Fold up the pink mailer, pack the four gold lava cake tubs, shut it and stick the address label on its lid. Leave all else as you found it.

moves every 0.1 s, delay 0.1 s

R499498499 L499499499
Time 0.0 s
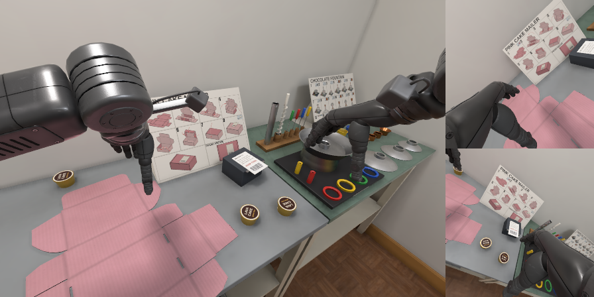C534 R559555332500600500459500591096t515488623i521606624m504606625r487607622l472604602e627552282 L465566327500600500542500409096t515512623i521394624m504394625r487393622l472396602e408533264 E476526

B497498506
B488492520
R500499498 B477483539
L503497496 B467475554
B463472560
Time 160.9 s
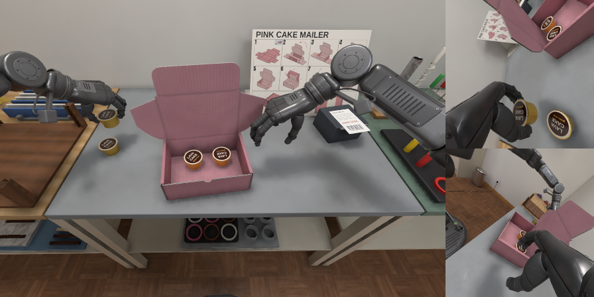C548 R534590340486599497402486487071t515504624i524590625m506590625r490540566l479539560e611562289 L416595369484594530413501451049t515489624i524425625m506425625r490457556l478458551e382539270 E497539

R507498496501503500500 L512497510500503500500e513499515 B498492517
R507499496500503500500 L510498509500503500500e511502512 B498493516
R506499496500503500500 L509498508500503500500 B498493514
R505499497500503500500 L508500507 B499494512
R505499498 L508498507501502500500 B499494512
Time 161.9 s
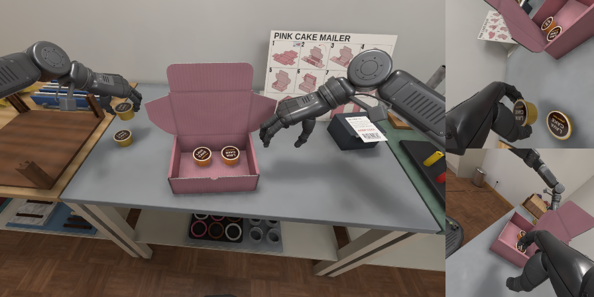C548 R539590338486599499401486496071t515504624i524590625m506590625r490540566l479539560e616562284 L424595377487594531409500459049t515489624i524425625m506425625r490457556l478458551e391540280 E497539

R502499499500501500500 L502498501 B499498504
R501499499 L502498500
Lt502491500
hold
hold
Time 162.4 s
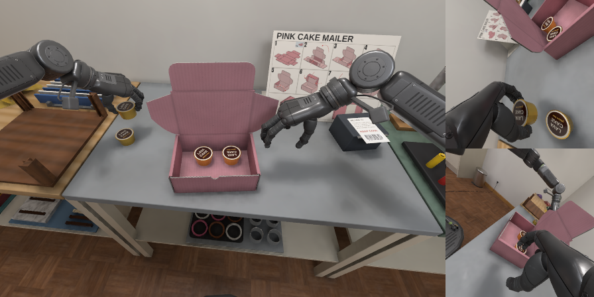C548 R540590338486599499401486497071t515504624i524590625m506590625r490540566l479539560e617562283 L425595378487594531408500460049t515489624i524425625m506425625r490457556l478458551e392541281 E497539

hold
L503496476500504500500t499491499
L506494454500508500500
L508492440501510500500e466492462
L511492441501510500500e472492464
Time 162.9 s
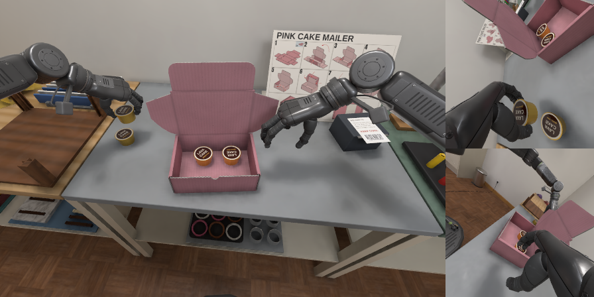C548 R540590338486599499401486497071t515504624i524590625m506590625r490540566l479539560e617562283 L426594370488594532407500464049t516489624i524425625m506425625r490457556l478458551e386540275 E497539

L517493445500509500500
L524495449499509501500
L531494452499509500500
L536494455499509500500e494494488
L541494461499508500500e499491496
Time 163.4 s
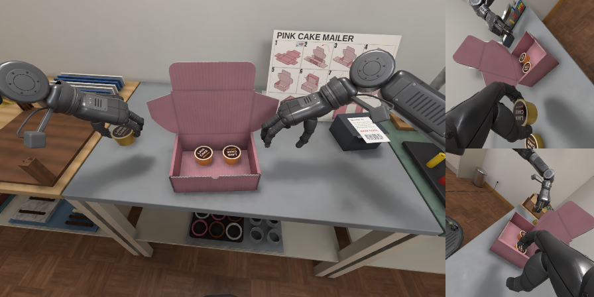C548 R540590338486599499401486497071t515504624i524590625m506590625r490540566l479539560e617562283 L437591344493594534402500480049t516489624i524425625m506425625r490457556l478458551e376537260 E497539

L544496469500507500500e505490506
L549499479500505500500e514489518
L554499488500504500500e521486527
L557499495e528485534
L557500497500502500500e533485535
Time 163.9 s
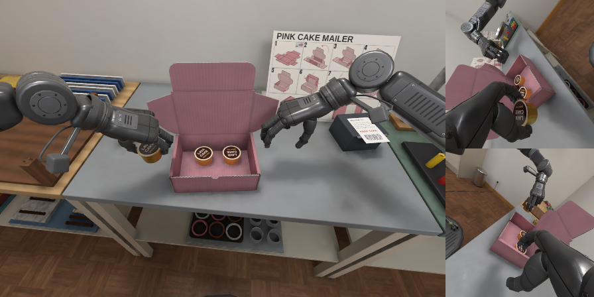C548 R540590338486599499401486497071t515504624i524590625m506590625r490540566l479539560e617562284 L460590331496594534400500490049t516489624i524425625m506425625r490457556l478458551e380532265 E497539

L557500498500502499500e539483535
L557500498e541484533
L556499499500501499500e543485530
L555502498500502500500e546489529
L546510500
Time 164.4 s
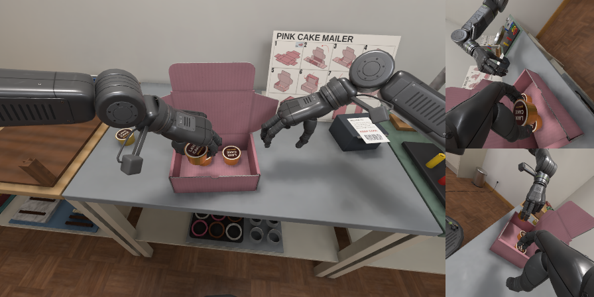C548 R540590338486599499401486497071t515504624i524590625m506590625r490540566l479539560e617562283 L489591331498594534400500493049t516489624i524425625m506425625r490457556l478458551e399523282 E497539

L535517502
L520529504
L509536505
L501537505e508519510
L499534503e507517508
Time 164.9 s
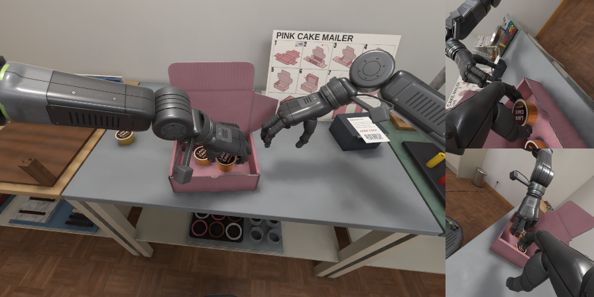C548 R540590338486599499401486497071t515504624i524590625m506590625r490540566l479539560e616562283 L505602333497594534400499495049t516489624i524425625m506425625r490457556l478458551e414526292 E497539

L499529501e506517507
L499525499e505516506
L499514500
L499504500
hold
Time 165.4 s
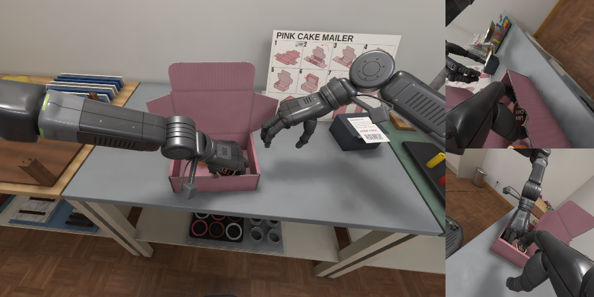C548 R540590338486599499401486497071t515504624i524590625m506590625r490540566l479539560e617562283 L505616334498594534400499495049t516489624i524425625m506425625r490457556l478458551e416533295 E497539

Lt499491500
hold
hold
L499499499
L498499499
hold
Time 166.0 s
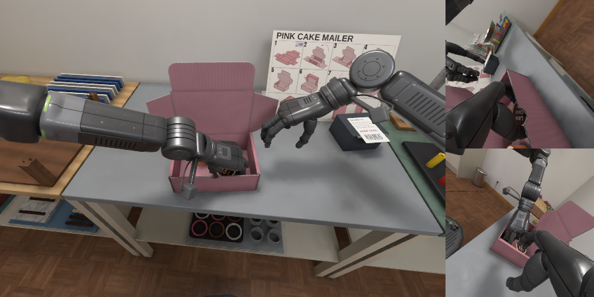C548 R540590338486599499401486497071t515504624i524590625m506590625r490540566l479539560e617562283 L505616334498594534400500495049t515489625i524425625m506425625r490457556l478458551e416534295 E497539

L498499499
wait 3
Lt500495500i500502500m500503500
Lt501500500i500501500m500501500
Lt500501500i500499500m500499500
L499498499t500502500i500498500m500498500
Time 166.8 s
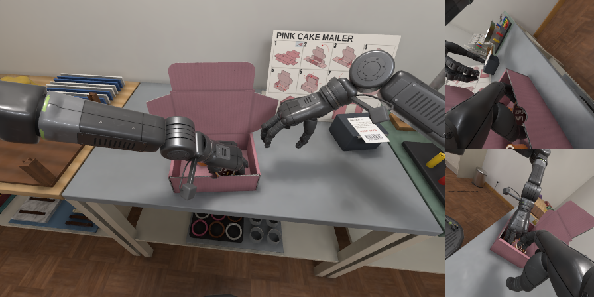C548 R540590338486599499401486497071t515504624i524590625m506590625r490540566l479539560e617562283 L504617334498594534400500495050t515490625i524425625m507425625r490457556l478458551e416534295 E497539

Lt499502500i500497500m500497500
Lt500502500i500497500m500497500
Lt500507500i500489500m500489500r500501502l500501503
Lt500509500i500486500m500486500r500502506
Lt500506500r500501505l500502506
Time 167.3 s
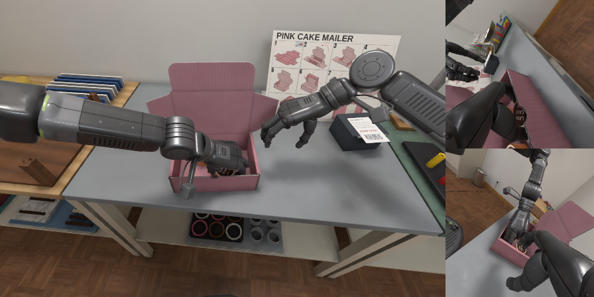C548 R540590338486599499401486497071t515504624i524590625m506590625r490540566l479539560e617562283 L504616334498594534400500495064t515496625i524417625m507417626r490458557l478459552e416534295 E497539

Lt500501500r500501503
Lr500500502l500500503
Lr500500502l501500502
Lr500500502
Lr500500502l501500502
L500497499r500500502
L500494499l500500501
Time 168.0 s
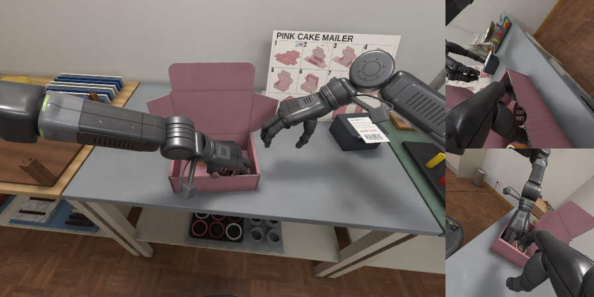C548 R540590338486599499401486497071t515504624i524590625m506590625r490540566l479539560e617562283 L504616334498594534400500495075t515499625i524408625m507408625r490459564l479461558e416534295 E497539

L500484498r500501501
L499471497r500501501
L497459497
L495455495e489476488
Re499500501 L487458494e483480485
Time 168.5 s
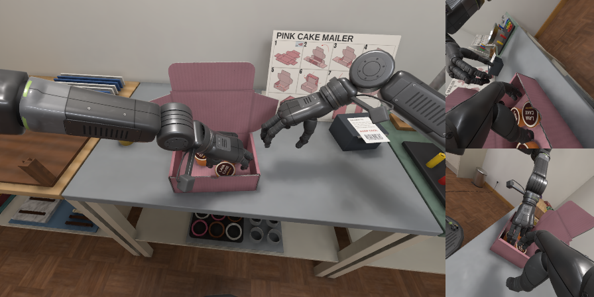C548 R540590338486599499401486497071t515504624i524590625m506590625r490540566l479539560e617562283 L504606334498594534400500495075t515498625i524408625m507408625r490460566l479461559e414528293 E497539

L475467495500499500500e475486482
L462480496500498500500
L451488498500497500500
L445495498500497500500
L443496499500497500500e457513469
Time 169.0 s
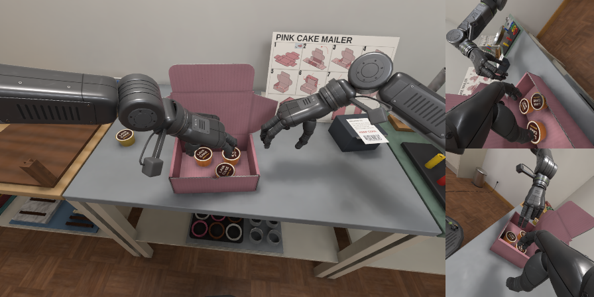C548 R540591338486599499401486497071t515504624i524590625m506590625r490540566l479539560e616562284 L490593332497594534400500492075t515498625i524408625m507408625r490460566l479461559e400523283 E497539

L444497499500497500500e461511467
L443497499500497500500
L445496500500497500500
L446498502499497501500
L449499511500496501500e483512477
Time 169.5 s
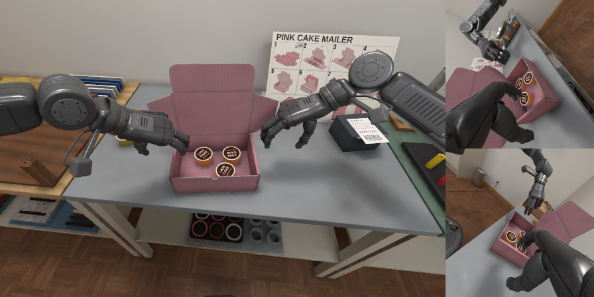C548 R540591338486599499401486497071t515504624i524590625m506590625r490540566l479539560e617562284 L462591332496594534401501487075t515498625i524408625m507408625r490460566l479461559e381531266 E497539

L454503520500495500500e489510487
L460505530500494500500e498509499
L464507538500494500500e503508508
L468508542500494501500
L468509544500494501500
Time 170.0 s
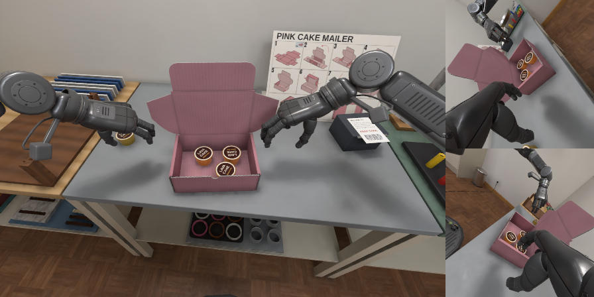C548 R540590338486599499401486497071t515504624i524590625m506590625r490540566l479539560e617562284 L440593343493594534402500479075t515498625i524408625m507408625r490460566l479461559e376536261 E497539

L470511542500494500500
L470513540501495500500
L472518537501496500500e515513523
L475522533
L482520524
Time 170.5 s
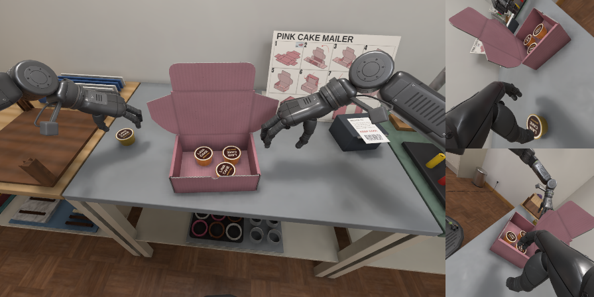C548 R540590338486599499401486497071t515504624i524590625m506590625r490540566l479539560e617562283 L424600363490594532404500470075t515498625i524408625m507408625r490460566l479461559e382542271 E497539

L491510512
hold
hold
hold
hold
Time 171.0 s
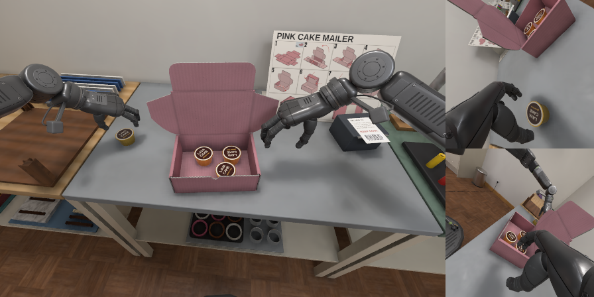C548 R540590338486599499401486497071t515504624i524590625m506590625r490540566l479539560e617562283 L419605370490594533405500470075t515498625i524408625m507408625r490460566l479461559e385546275 E497539

hold
hold
L501499499
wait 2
L500511499t500497500i500505500m500505500
L499523500
L498530499i500505500m500505500
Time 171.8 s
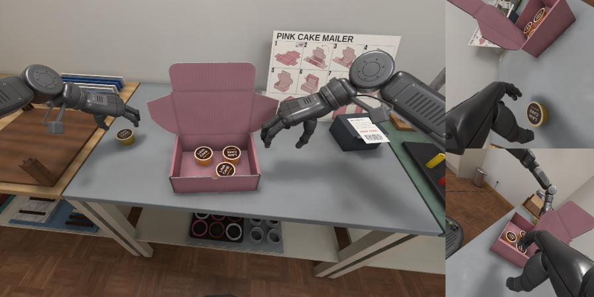C548 R540590338486599499401486497071t515504624i524590625m506590625r490540566l479539560e617562283 L419606370490594533405500470074t515498625i524409625m507409625r490460566l479461559e385546275 E497539

L498526500t500497500i500505500m500505500
L500516499t500497500i500505500m500505500
L500506499i500505500m500505500
Lt500497500i500505500m500505500
Lt500497500i500505500m500505500
